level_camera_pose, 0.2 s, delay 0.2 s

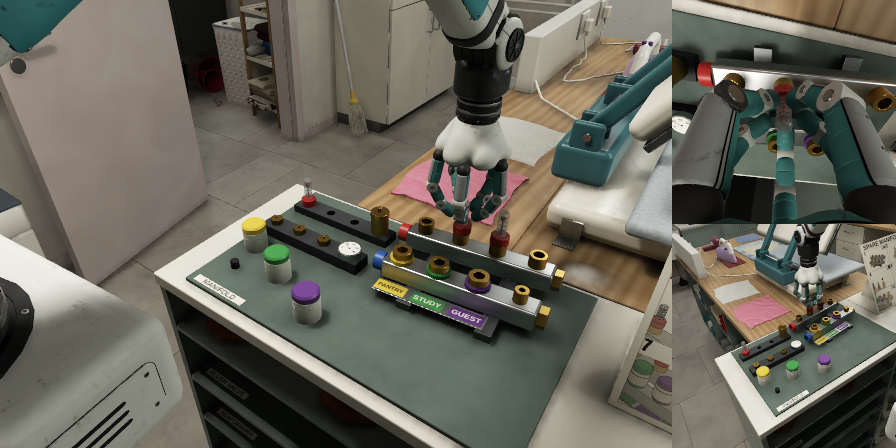R 186 418 648, 0 100 0, 16 0 -99, 23, tips 0 -20 146, 18 -8 146, 13 14 146, -10 17 146, -20 -5 146. Base. Camera 538, -2 56 83, 100 3 0
R547605412500600500516500401023t500500500i500500500m500500500r500500500l500500500 B500500500

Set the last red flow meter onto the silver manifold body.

R547603412500600500516500401024i501501500m499502500r499500500l500499500
